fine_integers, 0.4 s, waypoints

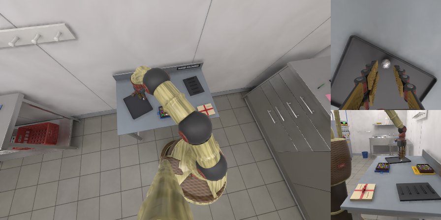R 464 537 56, -1 0 -100, -27 -96 0, 34. Base. Camera 33 214 998, 35 8 -93, 24 -97 0
46408,53667,5636,31099,-4247,-83,3391,0,0,0

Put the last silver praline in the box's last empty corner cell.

46398,53625,3135,31086,-4249,-91,3391,-4,-1,3
